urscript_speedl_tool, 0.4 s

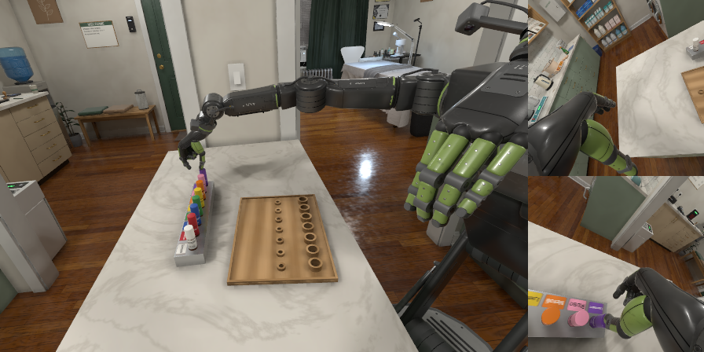R -262 401 839, 5 100 -3, -97 5 25, 17, tips 16 25 124, 15 70 125, 6 43 74, -10 40 66, -22 39 60. L 207 176 268, 0 100 0, 91 0 41, 96, tips 15 12 123, 21 -106 124, 4 -106 125, -13 -107 122, -28 -104 102. Base. Camera 511, -3 48 88, 100 6 0

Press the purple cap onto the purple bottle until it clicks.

speedl(in_tool([0.003, 0.001, -0.028, 0.00, 0.00, 0.00]), a=5) # right
rq_move(206) # right
set_thumb([-0.003, 0.001, 0.001]) # right
set_index([0.000, 0.000, 0.000]) # right
set_middle([0.000, 0.000, 0.000]) # right
set_ring([0.000, 0.000, 0.000]) # right
set_little([0.000, 0.000, 0.000]) # right
speedl(in_tool([0.002, -0.002, 0.001, 0.00, 0.00, 0.00]), a=5) # left
rq_move(0) # left
set_thumb([0.000, 0.000, 0.000]) # left
set_index([0.000, 0.000, 0.000]) # left
set_middle([0.000, 0.000, 0.000]) # left
set_ring([0.000, 0.000, 0.000]) # left
set_little([0.000, 0.000, 0.000]) # left
set_base([0.000, 0.000, 0.000])
